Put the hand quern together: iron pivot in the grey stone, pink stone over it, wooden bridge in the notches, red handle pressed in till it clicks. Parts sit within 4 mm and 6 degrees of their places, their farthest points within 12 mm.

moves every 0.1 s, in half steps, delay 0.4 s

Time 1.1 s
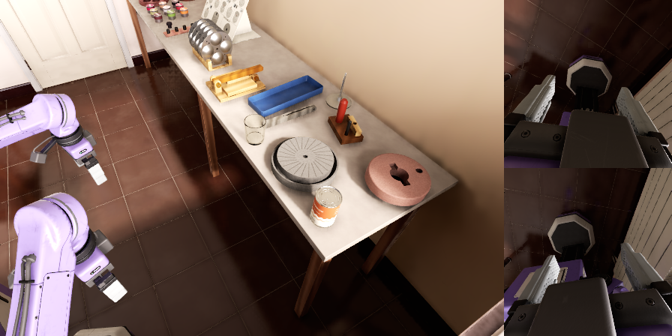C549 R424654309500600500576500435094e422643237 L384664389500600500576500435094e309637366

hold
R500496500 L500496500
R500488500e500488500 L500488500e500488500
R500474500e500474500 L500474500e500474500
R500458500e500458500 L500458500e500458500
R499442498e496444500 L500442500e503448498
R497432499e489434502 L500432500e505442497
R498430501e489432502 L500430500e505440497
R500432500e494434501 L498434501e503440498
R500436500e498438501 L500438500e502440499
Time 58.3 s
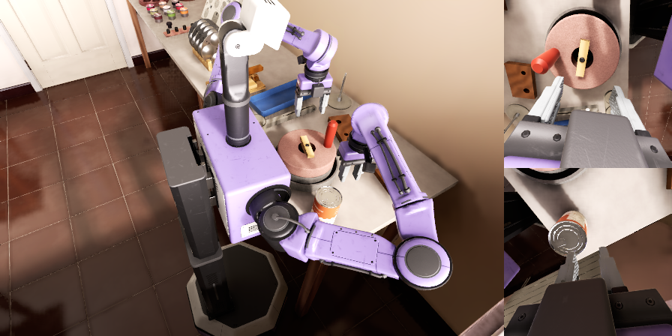C549 R570672391500600500599500516033e580638310 L545654445501600499401500484071e487606505

hold
hold
hold
hold
hold
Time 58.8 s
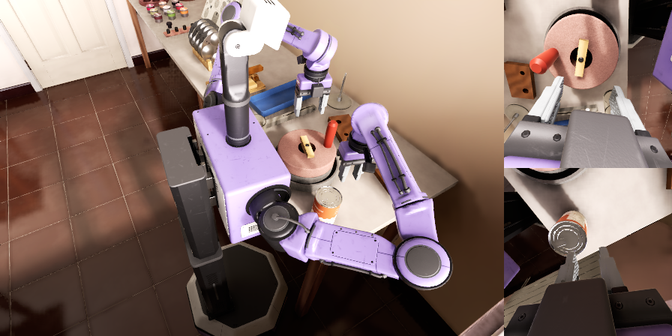C549 R570672391500600500599500516033e580638310 L545654445500600499401500484071e486606505

hold
hold
hold
hold
hold
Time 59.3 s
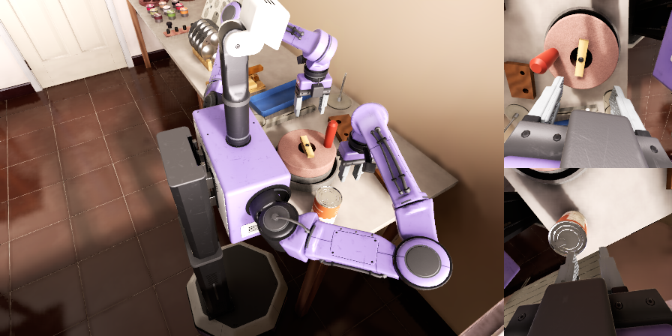C549 R570671391500600500599500516033e580638310 L545654445500600499401500484071e486606506

done
